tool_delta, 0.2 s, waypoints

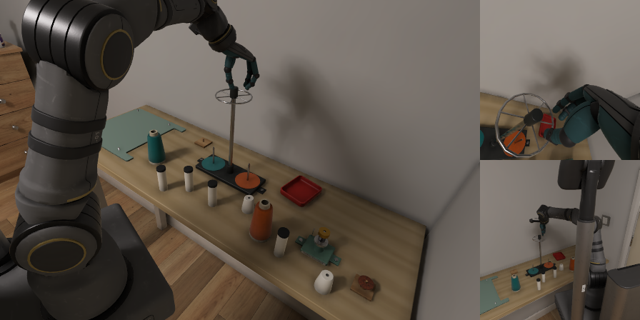R 16 251 681, 2 100 3, 93 -3 38, 27, tips 13 17 104, 19 57 106, 2 55 105. Camera 569, 4 58 81, 100 -6 0

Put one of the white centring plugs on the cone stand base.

R434496544501499517528t500486500i499516500m501518500
